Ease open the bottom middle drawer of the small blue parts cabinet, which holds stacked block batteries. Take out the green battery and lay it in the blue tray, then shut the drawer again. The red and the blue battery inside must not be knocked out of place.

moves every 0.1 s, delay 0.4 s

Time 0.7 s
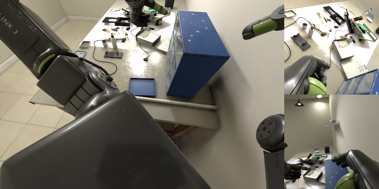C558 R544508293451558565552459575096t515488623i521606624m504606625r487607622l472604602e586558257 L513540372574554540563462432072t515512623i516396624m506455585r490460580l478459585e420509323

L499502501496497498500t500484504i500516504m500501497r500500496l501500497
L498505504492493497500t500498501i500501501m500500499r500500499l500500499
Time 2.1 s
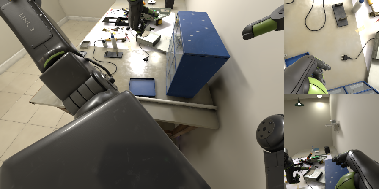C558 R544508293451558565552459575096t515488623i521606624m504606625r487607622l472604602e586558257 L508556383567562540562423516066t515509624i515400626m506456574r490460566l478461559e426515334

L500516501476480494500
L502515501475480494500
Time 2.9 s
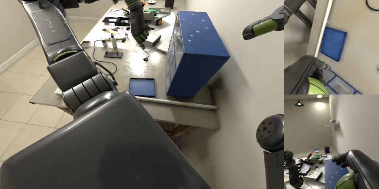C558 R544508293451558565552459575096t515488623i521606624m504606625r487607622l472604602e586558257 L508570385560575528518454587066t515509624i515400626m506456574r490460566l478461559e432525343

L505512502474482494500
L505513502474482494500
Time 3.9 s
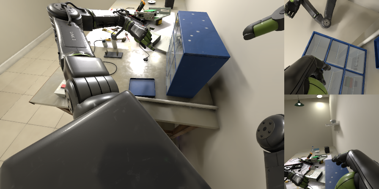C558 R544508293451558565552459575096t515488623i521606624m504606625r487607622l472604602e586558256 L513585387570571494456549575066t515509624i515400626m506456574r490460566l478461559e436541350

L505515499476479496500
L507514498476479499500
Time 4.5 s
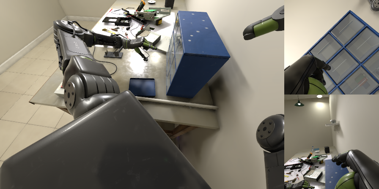C558 R544508293451558565552459575096t515488623i521606624m504606625r487607622l472604602e586558256 L515596389582557492444582513066t515509624i515400626m506456574r490460566l478461559e427556344

L515507494476480507500e490511487
L514506494476480507500e492508490
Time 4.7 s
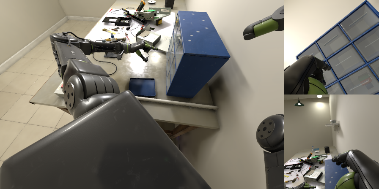C558 R544508293451558565552459575096t515488623i521606624m504606625r487607622l472604602e586558256 L518599389583556494444582489066t515509624i515400626m506456574r490460566l478461559e422562339

L513505494476480506500
L512506493476481506500
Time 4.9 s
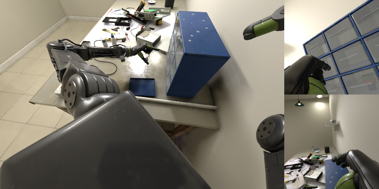C558 R544508293451558565552459575096t515488623i521606624m504606625r487607622l472604602e586558257 L521602389581559496445573460066t515509624i515400626m506456574r490460566l478461559e419564336

L512505492477482506500
L510505491478484505500
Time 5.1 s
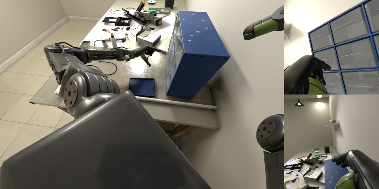C558 R544508293451558565552459575096t515488623i521606624m504606625r487607622l472604602e586558257 L524603388579562496449561440066t515509624i515400626m506456574r490460566l478461559e417566334

L509504491480485504500
L508503492483487503500
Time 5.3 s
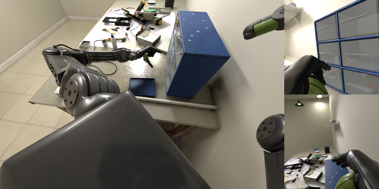C558 R544508293451558565552459575096t515488623i521606624m504606625r487607622l472604602e586557257 L526605387577563496454551427066t515509624i515400626m506456574r490460566l478461559e417567333

L508503492485488503500
L507502493487490503500
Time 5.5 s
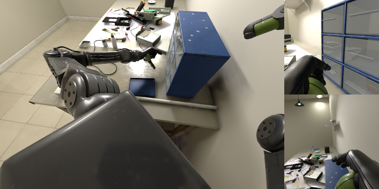C558 R544508293451558565552459575096t515488623i521606624m504606625r487607622l472604602e586557257 L529606384575566494465531412066t515509624i515400626m506456574r490460566l478461559e418570333

L505501494490493502500
L503500495493495501500
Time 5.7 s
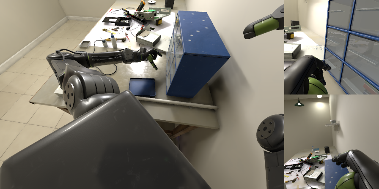C558 R544508293451558565552459575096t515488623i521606624m504606625r487607622l472604602e586557257 L530607383575566492472521406066t515509624i515400626m506456574r490460566l478461559e419573333

L502499496496497501500
hold
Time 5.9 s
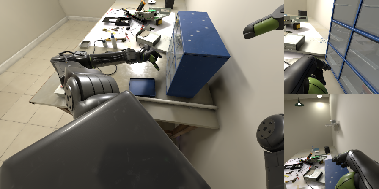C558 R544508293451558565552459575096t515488623i521606624m504606625r487607622l472604602e586557257 L532608381574567491481508402066t515509624i515400626m506456574r490460566l478461559e421575334

L501499499
L501499499500500500500
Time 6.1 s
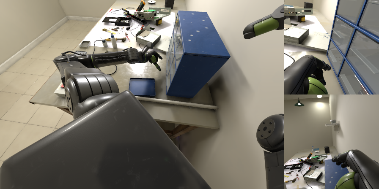C558 R544508293451558565552459575096t515488623i521606624m504606625r487607622l472604602e586557257 L533608380574567490484503401066t515509624i515400626m506456574r490460566l478461559e422575335

hold
hold
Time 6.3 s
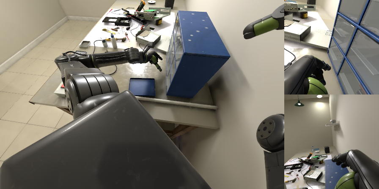C558 R544508293451558565552459575096t515488623i521606624m504606625r487607622l472604602e586557257 L533608380574567490486500401066t515509624i515400626m506456574r490460566l478461559e422575335

hold
hold
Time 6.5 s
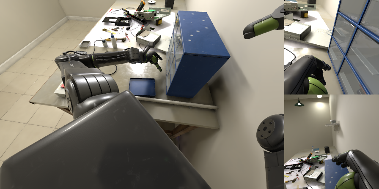C558 R544508293451558565552459575096t515488623i521606624m504606625r487607622l472604602e586557257 L533609380574567490486500401066t515509624i515400626m506456574r490460566l478461559e422575335

L500498499
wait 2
L502500498t500499501i500499500
L506503498t500493501i500503500
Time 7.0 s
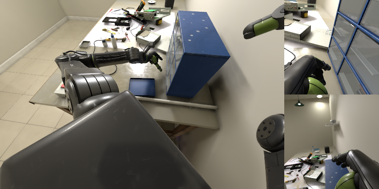C558 R544508293451558565552459575096t515488623i521606624m504606625r487607622l472604602e586557257 L533608380574567490486500401066t515509624i515400626m506456574r490460566l478461559e422575335

L512506498t500494501
L518508498t500496500i500504500
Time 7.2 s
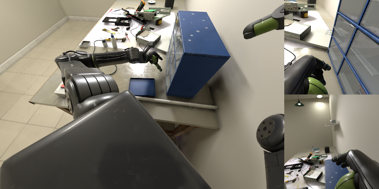C558 R544508293451558565552459575096t515488623i521606624m504606625r487607622l472604602e586557257 L533608380574567490486500401066t515509624i515400626m506456574r490460566l478461559e422574335

L521509498i500504500
L518506497i500504500
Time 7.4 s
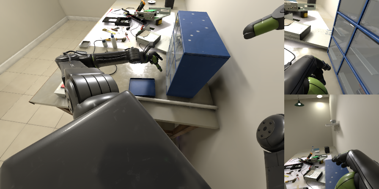C558 R544508293451558565552459575096t515488623i521606624m504606625r487607622l472604602e586557257 L535609379574567490486500401062t515506624i516402626m506456574r490460566l478461559e423575336

L513501497t499499499i499504500
L507499497t500496500i500499500
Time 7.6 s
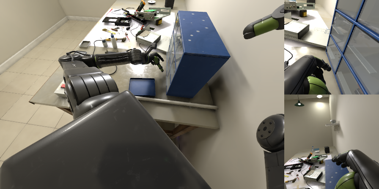C558 R544508293451558565552459575096t515488623i521606624m504606625r487607622l472604602e586557257 L538611379574567490486500401058t515503625i516404626m506456574r490460566l478461559e426577337

Lt500495500
Lt500495500i500499500
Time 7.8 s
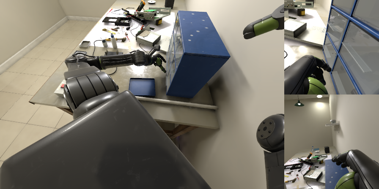C558 R544508293451558565552459575096t515488623i521606624m504606625r487607622l472604602e586557257 L543613379574567490486500401057t515503624i515406626m506456574r490460566l478461559e429581338

L500498499t500495500
Lt500495500
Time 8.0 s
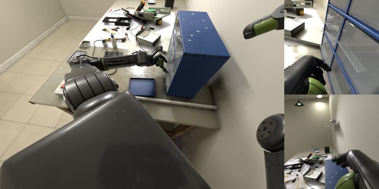C558 R544508293451558565552459575096t515488623i521606624m504606625r487607622l472604602e586557257 L544613379574567490486500401055t515501624i515406625m506456574r490460566l478461559e431582339

Lt500495500
Lt500496500
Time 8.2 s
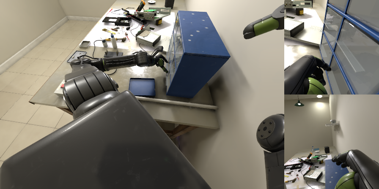C558 R544508293451558565552459575096t515488623i521606624m504606625r487607622l472604602e586557257 L544613378574567490486500401052t515497624i515404625m506456574r490460566l478461559e431582339

Lt500496500
Li500505501
Lt501489500i501512501m500500497r500499498l501499498
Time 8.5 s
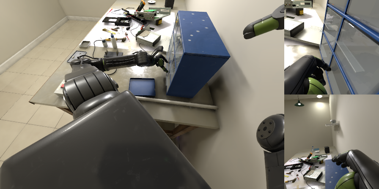C558 R544508293451558565552459575096t515488623i521606624m504606625r487607622l472604602e586557257 L544613378574567490486500401048t515493624i515405625m506456574r490460566l478461559e431582339

Lt501482499i501519501r500500497
Lt501481499i501519501m500500497r500500497l501499497
Lt501480498i501519500m500500497r500500497
L498500499m500500497r500500497l500500498
L495501500m500500497r500500497l500500498
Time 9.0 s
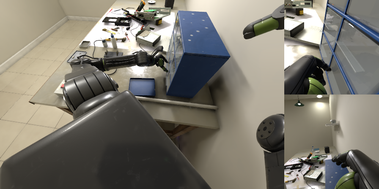C558 R544508293451558565552459575096t515488623i521606624m504606625r487607622l472604602e586557257 L544613379574567490486500401046t515492624i515407626m506456572r490460564l479460558e431582339

L491501500m500500497r500500497l500500498
L488501501
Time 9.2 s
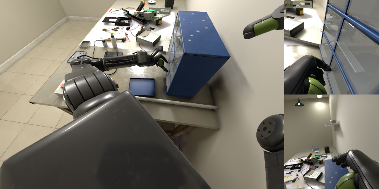C558 R544508293451558565552459575096t515488623i521606624m504606625r487607622l472604602e586557257 L544613379574567490486500401045t515492625i515407626m506456569r490460562l479460556e431582339

L484500501m500500497r500499497l500499498
L480500502
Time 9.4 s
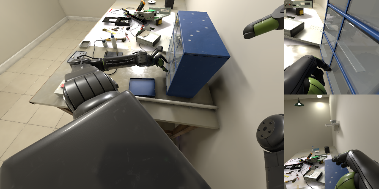C558 R544508293451558565552459575096t515488623i521606624m504606625r487607622l472604602e586557257 L542613379574567489486500401045t516491624i515407626m506456568r490460560l479460555e430582338

L476501502t499481498m500499497l500499498
L473501503r499499499
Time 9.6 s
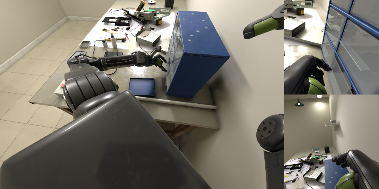C558 R544508293451558565552459575096t515488623i521606624m504606625r487607622l472604602e586557257 L540613379574567490486500401045t516491624i516407626m506456566r490460559l479460554e428580338

L470500503
L470500503
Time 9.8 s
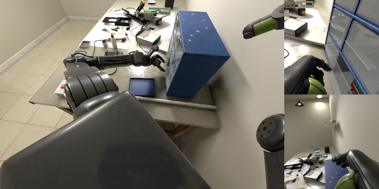C558 R544508293451558565552459575096t515488623i521606624m504606625r487607622l472604602e586557257 L536613380574567490486500401045t516491624i516407626m506456565r490459557l479459553e425577337

L472501503r500498499
L474501503
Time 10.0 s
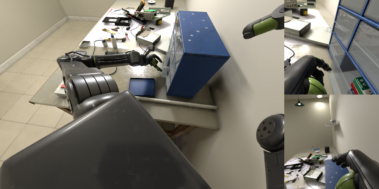C558 R544508293451558565552459575096t515488623i521606624m504606625r487607622l472604602e586557257 L531613380574567489486500401045t516491624i516407626m506455563r490459557l478459552e421574334

L478501503e488500484
L482500502e492506485
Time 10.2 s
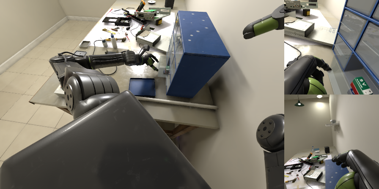C558 R544508293451558565552459575096t515488623i521606624m504606625r487607622l472604602e586557257 L525613381574567489486500401045t516491624i516407625m506455563r490459557l478459551e417573330

L487500501e494506488
L492501500e496504492
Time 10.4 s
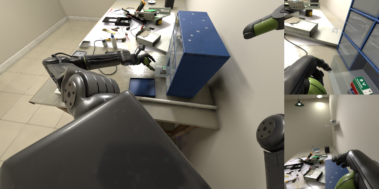C558 R544508293451558565552459575096t515488623i521606624m504606625r487607622l472604602e586557257 L518613382574567490486500401045t516491624i516407625m506455563r490457556l478459551e413572327

L496501500e498504495
hold
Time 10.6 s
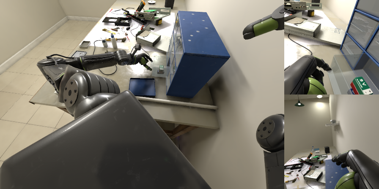C558 R544508293451558565552459575096t515488623i521606624m504606625r487607622l472604602e586558257 L515613383574567490486500401045t516491624i516407625m506455563r490457556l478459551e411573324

hold
hold
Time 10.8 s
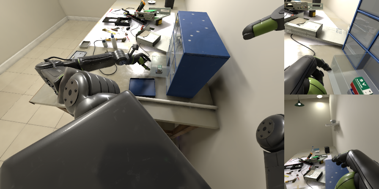C558 R544508293451558565552459575096t515488623i521606624m504606625r487607622l472604602e586558257 L513613383574567490486500401045t516491624i516407625m506455563r490457556l478459551e411573322

Lt499491500i500510501
L499501499t500499500i500500501e501506497
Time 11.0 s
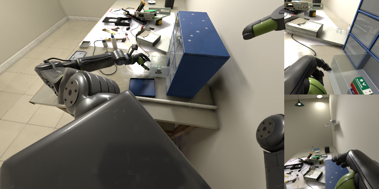C558 R544508293451558565552459575096t515488623i521606624m504606625r487607622l472604602e586558257 L513613383574567490486500401045t516491624i516407625m506455563r490457556l478459551e410574322

Lt500502500i500498500e500508495
L498500499t500504500i500496500e500508495
L496496500t499513500i500493499m500501503r500501502l500501502e499505495
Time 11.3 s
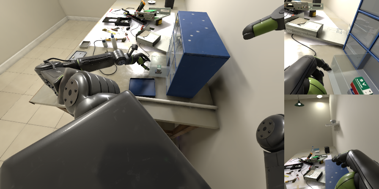C558 R544508293451558565552459575096t515488623i521606624m504606625r487607622l472604602e586558257 L513613383574567490486500401046t516491624i516407625m506455563r490457556l478459551e410574322

L494491501500500500500i499493499m500501507r500503503l500501504e498503494
L493490500t499507500i499500500m500502507r500501505l500501503e498502494
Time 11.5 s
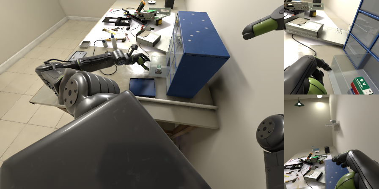C558 R544508293451558565552459575096t515488623i521606624m504606625r487607622l472604602e586558257 L512614383574567490486500401049t516493624i516404626m506455563r490457556l478459551e411576321

L494491500i500504501m500500506r500501503l501501505e497502494
Lm500500505r500500502
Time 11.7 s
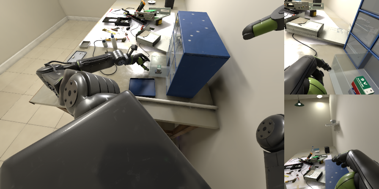C558 R544508293451558565552459575096t515488623i521606624m504606625r487607622l472604602e586558257 L511613383574567490486500401059t516501625i516399625m506456564r490458557l478459552e410577319

L499498499r500500502l501501504
L500499499r500500502l500500502
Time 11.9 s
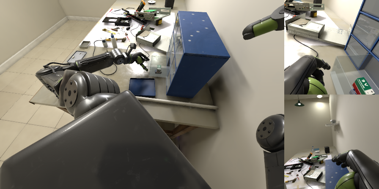C558 R544508293451558565552459575096t515488623i521606624m504606625r487607622l472604602e586558257 L509611383574567490486500401062t515505625i515400625m506457570r490459560l478460555e410577318

Lr500500502
Lt500495500i499505500r500501504l500500501
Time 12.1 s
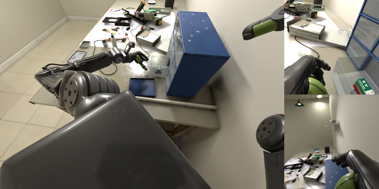C558 R544508293451558565552459575096t515488623i521606624m504606625r487607622l472604602e586558257 L509610383574567490486500401061t515505625i515401626m506457572r490459561l479461557e409578317

L501497500501501501500t500489500i499511500e500501500
L501495500503503502500t500490500r500500502e501502500
